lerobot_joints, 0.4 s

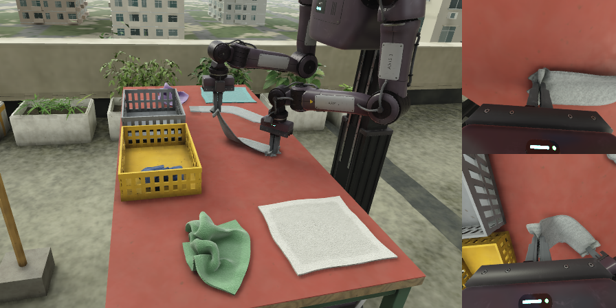R joints -4 0 -8 107 -1 -103 101, 421 -174 937, 0 0 -100, -100 5 0, 3. L joints -7 9 -60 95 13 -83 87, 233 -41 814, 0 0 -100, 64 -76 0, 3. Torso joints 885. Base. Camera 723 1012 1391, -26 -85 -47, -96 27 5
{"right_j1.pos": -4.3, "right_j2.pos": 0.2, "right_j3.pos": -7.8, "right_j4.pos": 107.2, "right_j5.pos": -0.9, "right_j6.pos": -102.9, "right_j7.pos": 101.3, "right_grip.pos": 3, "left_j1.pos": -7.2, "left_j2.pos": 9.4, "left_j3.pos": -59.7, "left_j4.pos": 94.6, "left_j5.pos": 13.0, "left_j6.pos": -82.7, "left_j7.pos": 87.3, "left_grip.pos": 3, "t1.pos": 885.4, "forward.pos": 0.0, "left.pos": 0.0, "turn_left.pos": 0.0}

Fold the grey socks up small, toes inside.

{"right_j1.pos": -4.4, "right_j2.pos": 0.2, "right_j3.pos": -7.7, "right_j4.pos": 107.7, "right_j5.pos": -0.9, "right_j6.pos": -103.1, "right_j7.pos": 101.2, "right_grip.pos": 0, "left_j1.pos": -7.1, "left_j2.pos": 10.3, "left_j3.pos": -60.2, "left_j4.pos": 97.4, "left_j5.pos": 13.1, "left_j6.pos": -84.9, "left_j7.pos": 86.9, "left_grip.pos": 0, "t1.pos": 885.2, "forward.pos": 0.0, "left.pos": 0.1, "turn_left.pos": 0.0}
